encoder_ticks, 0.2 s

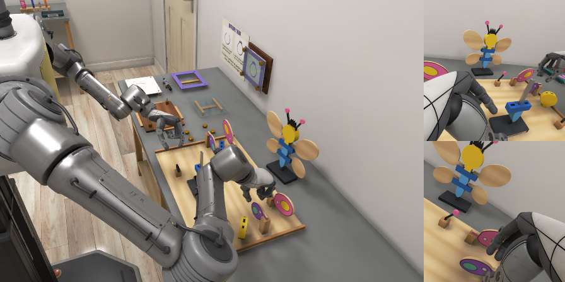R joints 43 53 -72 112 17 -63 85, 625 -193 144, 5 7 -100, 100 -1 5, 25, tips 15 29 134, 26 70 135, 6 71 135, -10 43 72. L joints 10 59 -57 125 8 -22 98, 457 123 159, -7 -76 -64, -100 9 0, 21, tips 14 -25 134, 17 -76 135, 7 -48 78, -11 -43 71. Torso joints 805. Base. Camera 192 -793 901, 33 72 -60, 92 -38 4
2534,2654,1233,3327,2244,1330,3014,25,15,29,134,26,70,135,6,71,135,-10,43,72,2166,2720,1402,3471,2143,1800,3160,21,14,-25,134,17,-76,135,7,-48,78,-11,-43,71,805,0,0,2048

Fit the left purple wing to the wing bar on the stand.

2567,2610,1206,3264,2238,1298,2979,20,15,33,133,26,68,134,6,67,134,-10,43,71,2139,2825,1403,3499,2174,1895,3141,21,14,-25,134,17,-76,135,7,-48,80,-11,-43,71,805,0,0,2048
